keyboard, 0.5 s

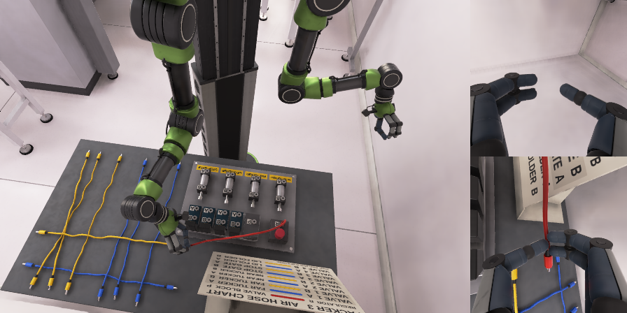R -139 933 192, 51 64 -58, -15 -59 -79, 0, tips 0 -9 130, 12 7 132, -12 7 131. L 609 829 577, 18 47 -86, 3 88 48, 31, tips 0 24 129, 12 -24 130, -12 -24 130. Base. Camera 1073, 2 86 51, 100 -2 0

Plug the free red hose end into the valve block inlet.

R> a2 f2 s2 L> a2 r1 s2 B -29 25 0.0
